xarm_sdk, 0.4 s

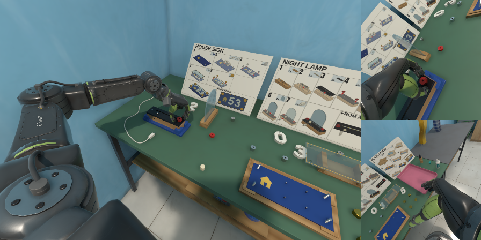R 322 -363 1107, 56 52 -65, 47 -84 -27, 96, tips 15 -12 123, 21 106 124, 4 106 125, -13 107 122, -28 104 102. L 500 394 849, 1 1 -100, -91 42 0, 35, tips 15 -22 125, 24 -72 125, 6 -72 126, -10 -40 66, -22 -39 59. Base. Head 39 41. Camera 85 53 1308, 59 47 -66, 63 -78 0
right.set_servo_cartesian([322.2, -363.1, 1107.0, -157.2, -45.1, 12.3])
right.set_gripper_position(850)
right.move_thumb(14.9, -12.0, 123.1)
right.move_index(21.1, 105.6, 124.2)
right.move_middle(3.9, 106.3, 125.3)
right.move_ring(-12.6, 106.7, 121.6)
right.move_little(-28.2, 104.4, 102.2)
left.set_servo_cartesian([500.0, 394.0, 848.5, -179.9, 0.6, -114.9])
left.set_gripper_position(310)
left.move_thumb(14.9, -22.0, 124.6)
left.move_index(23.9, -72.0, 125.2)
left.move_middle(6.4, -72.0, 125.6)
left.move_ring(-9.9, -40.1, 65.7)
left.move_little(-21.5, -39.4, 59.2)
base.move(0.0, 0.0, 0.0)
head.move(38.8, 41.3)

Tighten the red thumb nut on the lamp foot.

right.set_servo_cartesian([322.1, -363.1, 1107.0, -157.2, -45.1, 12.4])
left.set_servo_cartesian([499.6, 393.1, 848.4, -180.2, 0.2, -78.8])
left.set_gripper_position(312)
left.move_thumb(14.7, -22.2, 124.6)
left.move_index(23.9, -71.9, 125.2)
left.move_middle(6.5, -71.9, 125.6)
left.move_ring(-9.9, -40.3, 65.3)
left.move_little(-21.3, -39.4, 58.5)
base.move(0.0, 0.2, 0.0)
